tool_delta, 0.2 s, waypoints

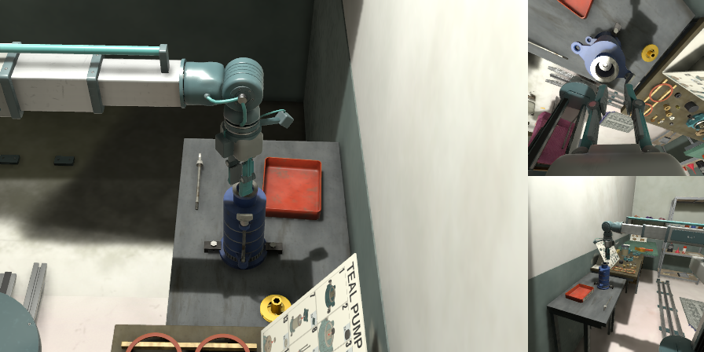R -4 1044 946, -1 100 -8, 55 -7 -83, 27. Base. Camera 1252, 3 73 68, 100 -4 0

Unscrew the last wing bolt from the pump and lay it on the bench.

R494525522507503544500
